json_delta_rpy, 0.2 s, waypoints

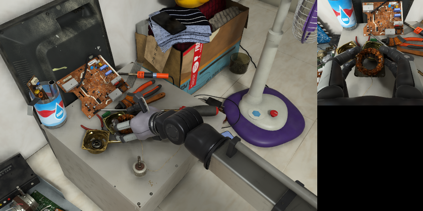R 145 934 81, 1 82 -58, 100 -2 0, 42, tips 18 -29 146, 18 29 146, -18 40 148, -18 -42 148. Camera -227 496 758, 52 44 -73, 65 -76 0

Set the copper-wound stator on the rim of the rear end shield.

{"arm": {"position": {"x": -19.2, "y": 13.1, "z": 0.9}, "rotation": {"roll": 0.0, "pitch": 0.0, "yaw": 9.5}, "grip": 0.34, "thumb": {"thumb_x": 0.0, "thumb_y": -0.1, "thumb_z": 0.0}, "index": {"index_x": 0.0, "index_y": -0.1, "index_z": 0.0}, "middle": {"middle_x": 0.0, "middle_y": -47.8, "middle_z": -16.8}, "ring": {"ring_x": 0.0, "ring_y": 49.0, "ring_z": -17.0}}}
